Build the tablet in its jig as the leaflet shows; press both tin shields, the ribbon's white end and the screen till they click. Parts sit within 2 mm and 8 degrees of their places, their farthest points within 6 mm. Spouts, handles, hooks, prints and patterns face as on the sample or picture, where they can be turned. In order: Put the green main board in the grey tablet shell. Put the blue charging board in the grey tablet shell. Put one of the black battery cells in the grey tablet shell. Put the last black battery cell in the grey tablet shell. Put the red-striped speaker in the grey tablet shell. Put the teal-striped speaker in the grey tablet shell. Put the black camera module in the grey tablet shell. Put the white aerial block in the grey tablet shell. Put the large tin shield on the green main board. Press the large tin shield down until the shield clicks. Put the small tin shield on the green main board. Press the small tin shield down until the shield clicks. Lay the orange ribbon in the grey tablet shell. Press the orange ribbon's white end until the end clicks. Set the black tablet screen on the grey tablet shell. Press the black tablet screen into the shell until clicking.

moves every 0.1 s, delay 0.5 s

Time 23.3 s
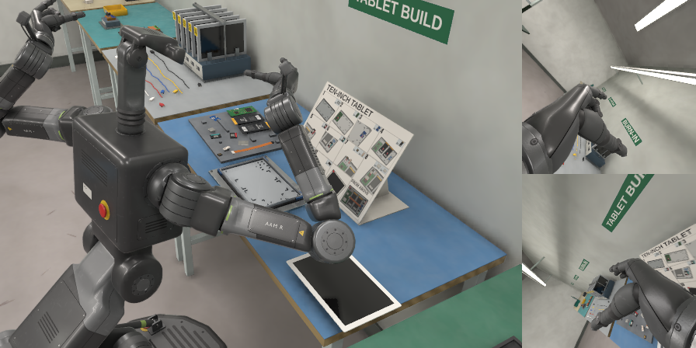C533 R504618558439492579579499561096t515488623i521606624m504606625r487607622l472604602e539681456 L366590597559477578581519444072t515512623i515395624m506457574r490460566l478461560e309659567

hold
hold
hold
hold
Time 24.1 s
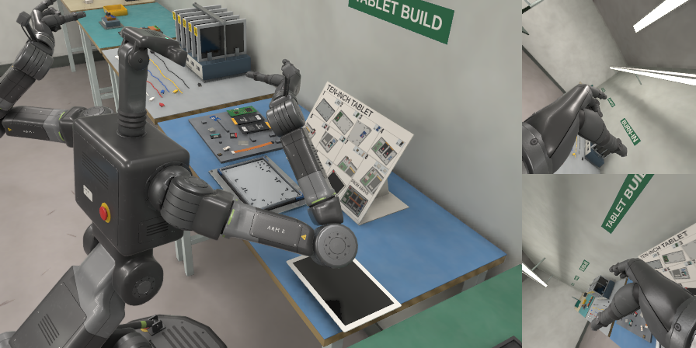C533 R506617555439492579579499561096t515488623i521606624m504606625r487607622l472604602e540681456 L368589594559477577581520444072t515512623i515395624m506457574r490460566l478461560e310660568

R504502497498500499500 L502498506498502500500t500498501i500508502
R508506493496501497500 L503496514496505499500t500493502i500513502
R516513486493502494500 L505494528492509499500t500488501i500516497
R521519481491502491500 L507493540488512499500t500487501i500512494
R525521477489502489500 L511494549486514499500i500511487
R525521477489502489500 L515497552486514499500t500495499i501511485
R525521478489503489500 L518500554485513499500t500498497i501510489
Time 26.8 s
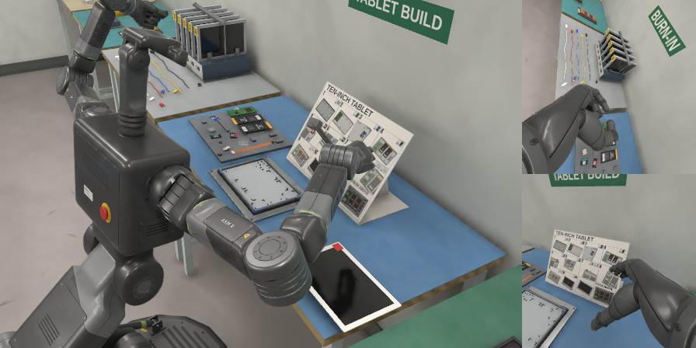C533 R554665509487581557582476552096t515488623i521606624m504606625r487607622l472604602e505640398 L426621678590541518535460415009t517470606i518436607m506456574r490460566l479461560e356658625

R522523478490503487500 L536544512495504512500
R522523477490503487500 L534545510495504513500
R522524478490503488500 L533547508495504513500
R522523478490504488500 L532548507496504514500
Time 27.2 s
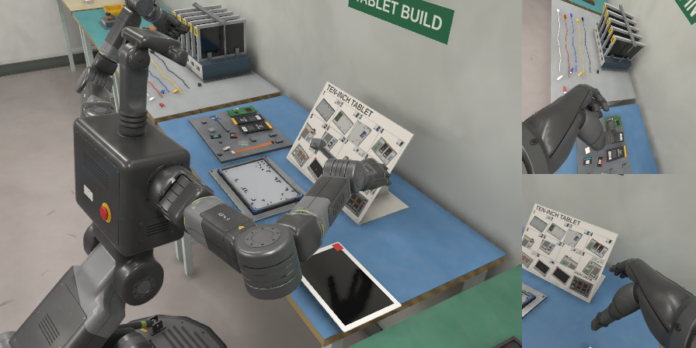C533 R563675500504589546580470552096t515488623i521606624m504606625r487607622l472604602e502636398 L441638686584553508536456418009t517470606i518436608m506456574r490460566l479461560e370661630

R521522479491504488500 L530549506497504515500
R516517483493503490500 L528550504498504516500
R510510489495501493500 L525550503499504517500
R504504495 L523551503501504518500
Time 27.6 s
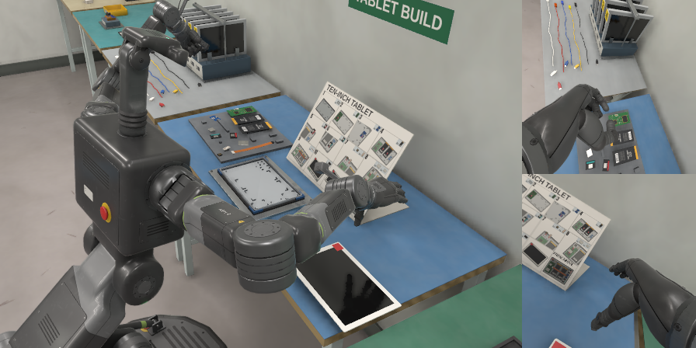C533 R573685491521592533576464553096t515488623i521606624m504606625r487607622l472604602e502635397 L455657690574567498538456419009t517470606i518436608m506456574r490460566l479461560e382663632

L521549503502504519500e534503496
L517545503503504520500
L514538503504504519500
L511531504506504519500
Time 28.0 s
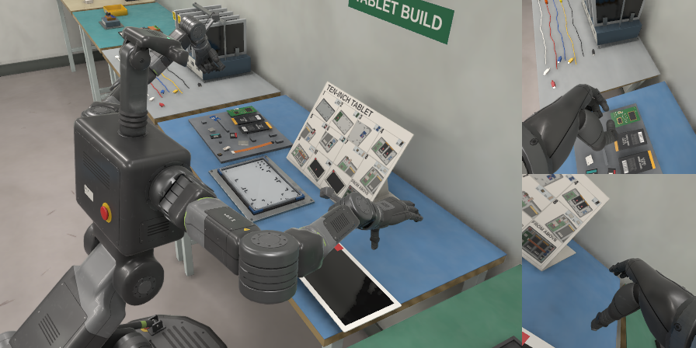C533 R582693483535591521573459554096t515488623i521606624m504606625r487607622l472604602e503640397 L467678692558581491542461418009t517470606i518436608m506456574r490460566l479461560e396666632

L509525504507505519500
L508518505508505518500
L507512506509505516500
L505506505508503513500
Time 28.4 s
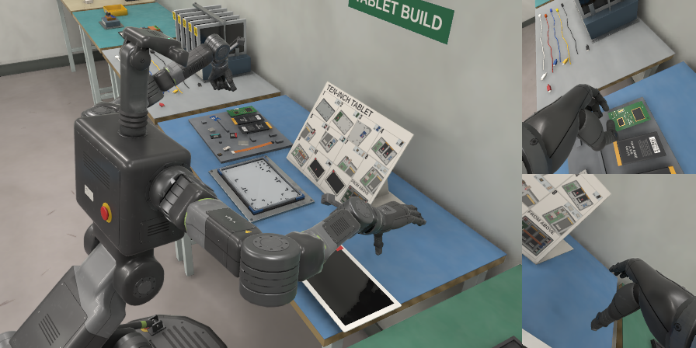C533 R582694482537591520572458555096t515488623i521606624m504606625r487607622l472604602e503641397 L474698694533594490546475415009t517470606i518436608m506456574r490460566l479461560e409667630

L502502503505502508500
L500499501502501504500
hold
L499499500
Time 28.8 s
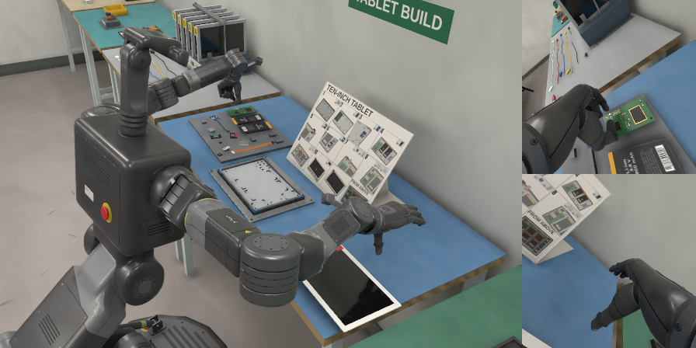C533 R582694482537591520572458555096t515488623i521606624m504606625r487607622l472604602e503641397 L477708696508600498544495410009t517470606i518436608m506456574r490460566l479461560e422667626

hold
hold
hold
hold
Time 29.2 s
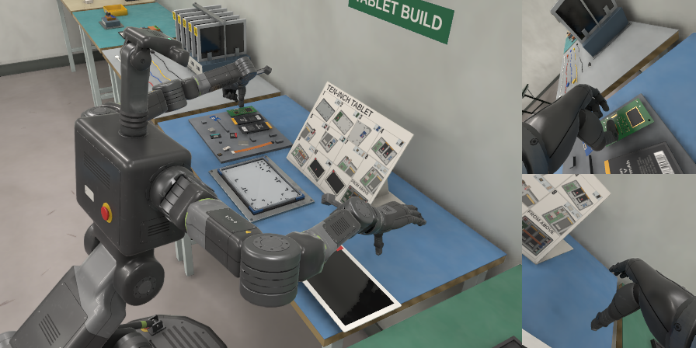C533 R582694482537591520572458555096t515488623i521606624m504606625r487607622l472604602e503640397 L478709697497600504541505409009t517470606i518436608m506456574r490460566l479461560e426667624

R498498499
L498499500
hold
R499498500
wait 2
L498502502
L497505505501500499500
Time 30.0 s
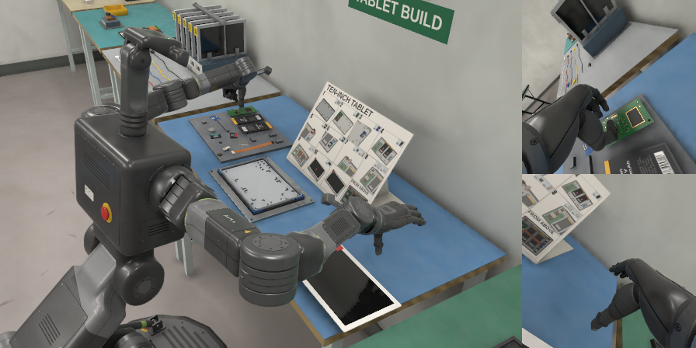C533 R582694482537591520572458555096t515488623i521606624m504606625r487607622l472604602e503640396 L478709697497600504541505409009t517470606i518436608m506456574r490460566l479461560e426667624

L496509507
L496511507
L497511504
L498509501
L499507500
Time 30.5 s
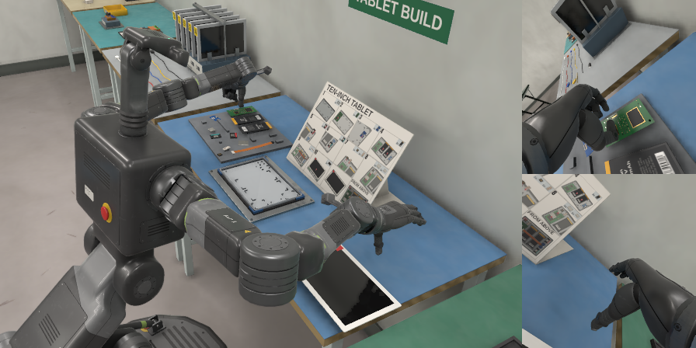C533 R582694482537591520572458555096t515488623i521606624m504606625r487607622l472604602e503640397 L478710698497600504541505409009t517470606i518436608m506456574r490460566l479461560e426667624

L499505500
hold
hold
Lt500497500i500503500
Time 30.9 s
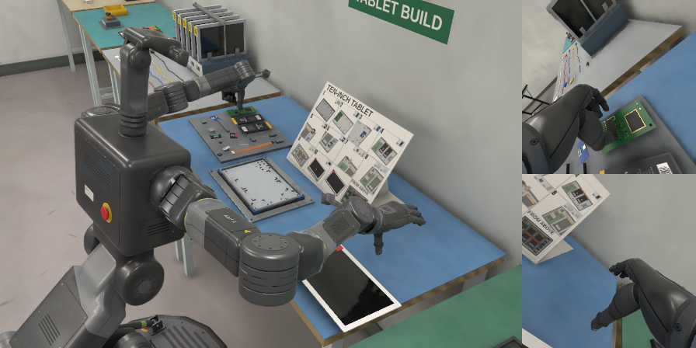C533 R582694482537591520572458555096t515488623i521606624m504606625r487607622l472604602e503640397 L477714700498600505541505409009t517470606i518436608m506456574r490460566l479461560e427669624

Lt500495500i500505500
hold
Li500505500
Li500505500
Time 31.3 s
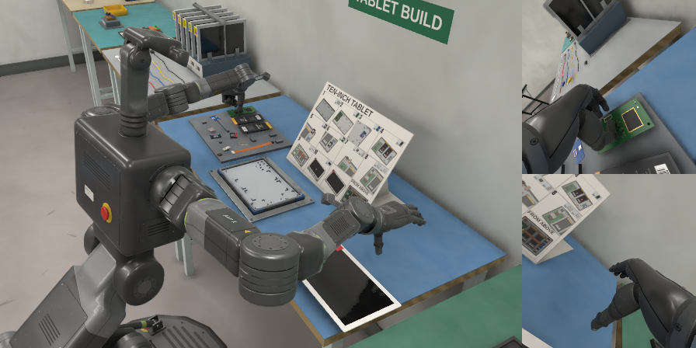C533 R582694482537591520572458555096t515488623i521606624m504606625r487607622l472604602e503640397 L477716700498600505541505409009t517470606i518436608m506456574r490460566l479461560e427670623

Lt500499500i501505500
Lt500498501i500500499
Lt500497501i500499500
Lt500497500
Lt500501499i500502499
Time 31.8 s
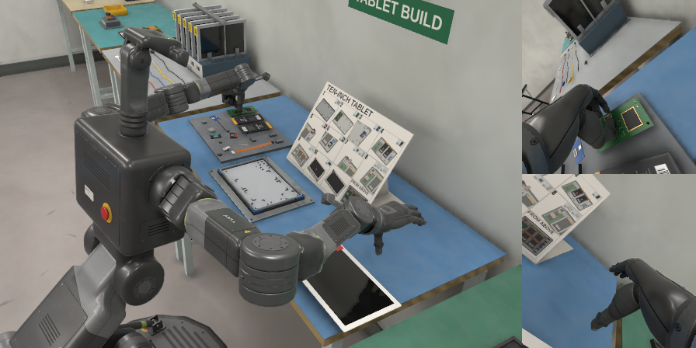C533 R582694482537591520572458555096t515488623i521606624m504606625r487607622l472604602e503640397 L477716700498600505541505409002t517465606i518441608m506456574r490460566l479461560e427670623

Lt501499498i501505498m500500498r500500499l500500499
Lt501496497i501507497m500500497r500500497l500500497
Lm500500497
Lm500500497r500500497
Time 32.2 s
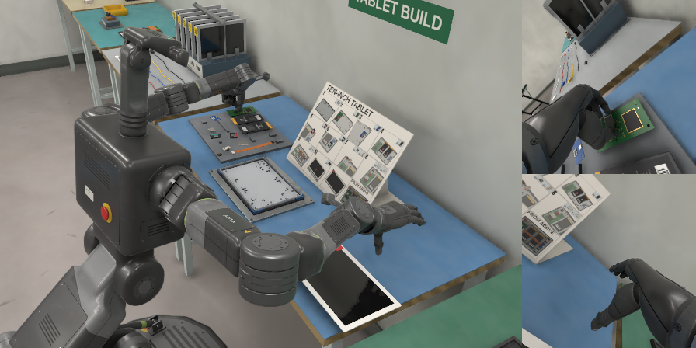C533 R582694482537591520572458555096t515488623i521606624m504606625r487607622l472604602e503640397 L477716700498600505541505409000t517463607i519443608m506456574r490460566l479461560e427670623

Li501506497m500500497r500500497l501499497
Lm500500497
Lm500500497r500500497
Lm500500497r500499497l500500498
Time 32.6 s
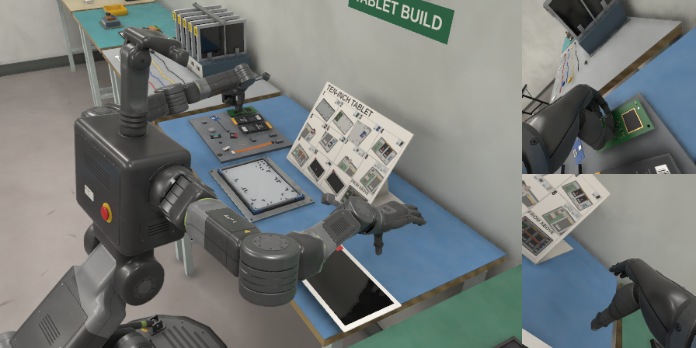C533 R582694482537591520572458555096t515488623i521606624m504606625r487607622l472604602e503640397 L477716700498600505541505409000t518464606i519444608m506456572r490460563l479461557e427670623

L499498500
L499496500m500500497r500499498l500500498
L499494500
L499491500
L498488499500501500500m500499498r499499499l500499499
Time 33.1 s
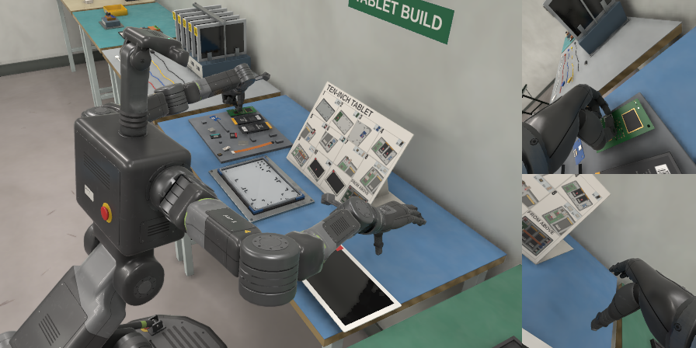C533 R582694482537591520572458555096t515488623i521606624m504606625r487607622l472604602e503640397 L477716700498600505541505409000t518464606i519445608m506456568r490460560l479460554e427670623

L499486497500504500500
L500487493500509500500
L500492488499514501500r500499499l500499499
L500497484499518501500e467506511
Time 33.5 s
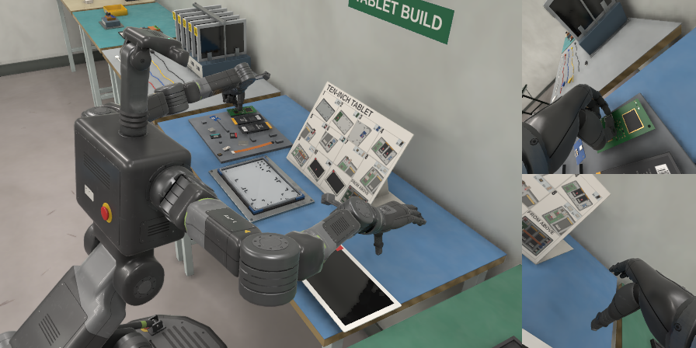C533 R582694482537591520572458555096t515488623i521606624m504606625r487607622l472604602e503640397 L477715700498600505541505409000t518464606i519445608m506456564r490459558l479460552e427669623

L501499481499520501500
L501499480499521501500
L502499478499520501500
L503498476499520500500
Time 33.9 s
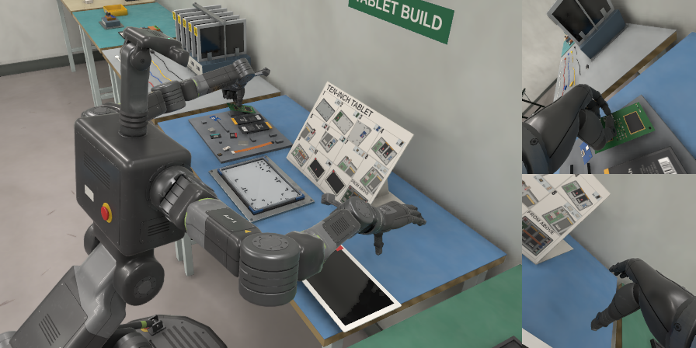C533 R582694482537591520572458555096t515488623i521606624m504606625r487607622l472604602e503640397 L477710698498600505534506406000t518464606i519445608m506455563r490458557l478459552e420669626

L502499476499520500500t500496498i501503499r500499500
L502498475499520501500
L502499479499516501500t500498502i500501502m500501512r500502510l501503509
L501499488500509500500t499498502
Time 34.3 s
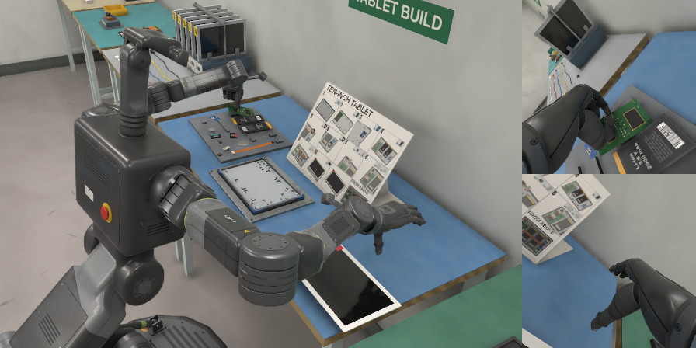C533 R582694482537591520572458555096t515488623i521606624m504606625r487607622l472604602e503640397 L478710691498600505507505400000t518463606i519446607m506455563r490458556l478458551e407672630

Lt499497501
Lt500499499i500502499m500500502l500500502
Lt500498498i500503498m500500498r500500499l500499499
Lr500500498l500500498
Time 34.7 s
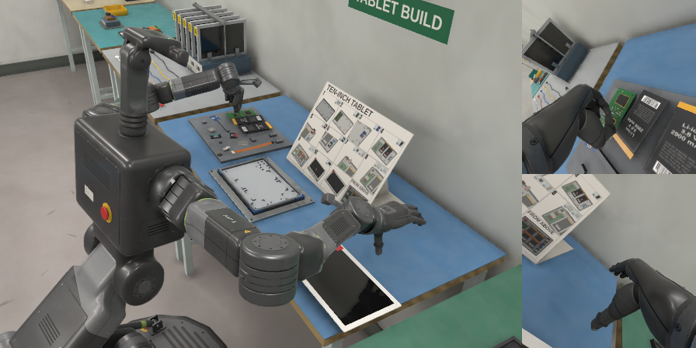C533 R582694482537591520572458555096t515488623i521606624m504606625r487607622l472604602e503640397 L479710681498600505479504402000t518460605i520449606m506455563r490457556l478458551e399673631

L498497501500497500500t500501499i500498499r500500499l500500499
L498495503500493500500t500507501i499491500m500500501r500500501l500500501
L497492506501487499500t500510501i498488500m500500502
L496491509501482499500t500509502
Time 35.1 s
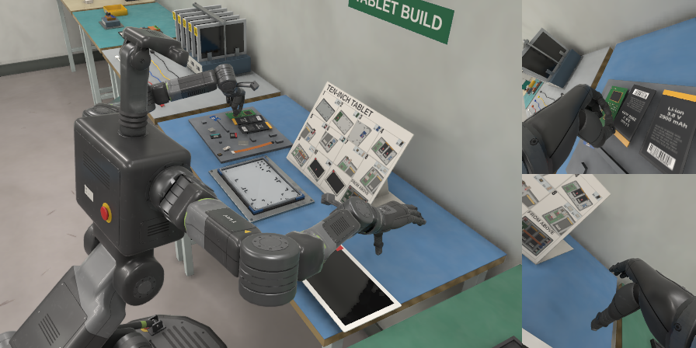C533 R582694482537591520572458555096t515488623i521606624m504606625r487607622l472604602e503640397 L479710679498600505475504403000t517460606i519448608m507457573r490460566l479461559e398674631

L496493511500480499500t500505500i499495500
L496496512500480499500
L495499513500480499500i500499500
L495501513501480499500
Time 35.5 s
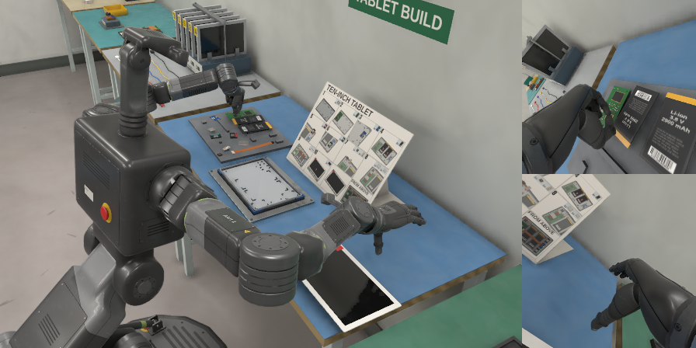C533 R582694482537591520572458555096t515488623i521606624m504606625r487607622l472604602e503640397 L479708680498600505484505401002t517466607i518441607m507456573r490460565l478461559e400673631

L495504511501480499500
L496506509501481499500
L497506506500486499500
L498504503500492500500
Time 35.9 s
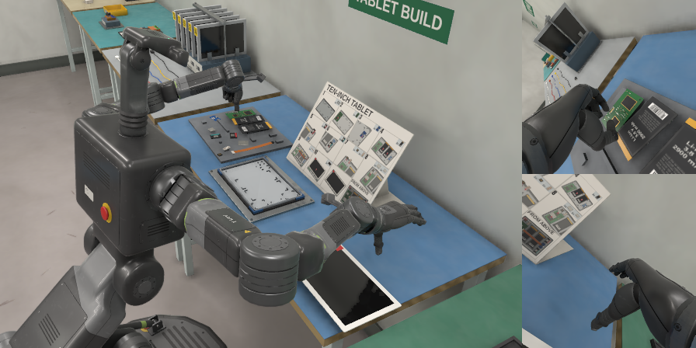C533 R582694482537591520572458555096t515488623i521606624m504606625r487607622l472604602e503640397 L477707685498600505512505401009t517470607i518436608m507456574r490460566l478461559e408672630

hold
L499500500501499500500
hold
hold
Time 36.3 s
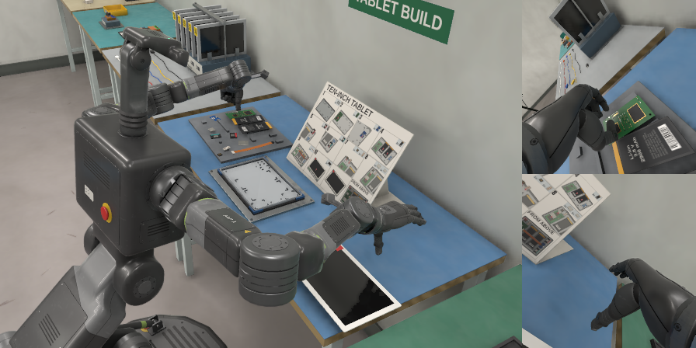C533 R582694482537591520572458555096t515488623i521606624m504606625r487607622l472604602e503640397 L476709689498600505536505407009t517470607i518436608m507456574r490460566l478461559e415672628

L498501504498500500500
L498504507496500500500
L499507509495500499500
L499510508496500499500
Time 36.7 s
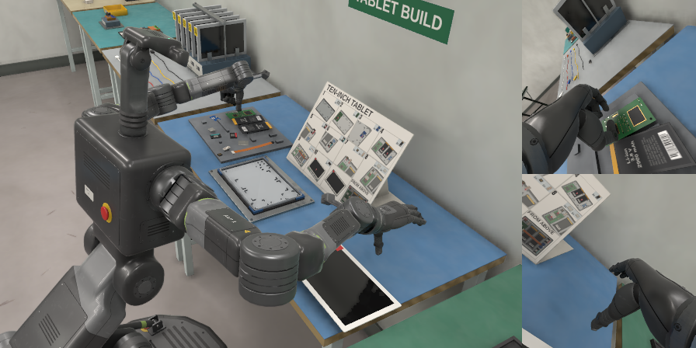C533 R582694482537591520572458555096t515488623i521606624m504606625r487607622l472604602e503640397 L476710689498600505539506408009t517470607i518436608m507456574r490460566l478461559e416672627

L499510505
L499508502499500500500
L499506500
L499504499
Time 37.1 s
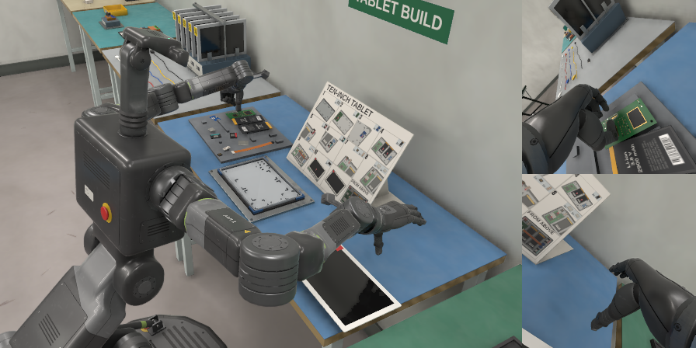C533 R582694482537591520572458555096t515488623i521606624m504606625r487607622l472604602e503640397 L476712692498600501539502408009t517470607i518436608m507456574r490460566l478461559e419671627

hold
L499500500
hold
hold
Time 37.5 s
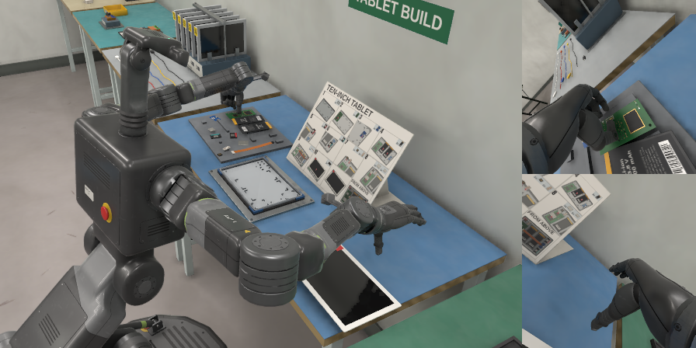C533 R582694482537591520572458555096t515488623i521606624m504606625r487607622l472604602e503640397 L476715693498600499539499408009t517470607i518436608m507456574r490460566l478461559e421672626

Lt500497500i500503500
Lt500495500i500505500
hold
Li500505500
Li500505500
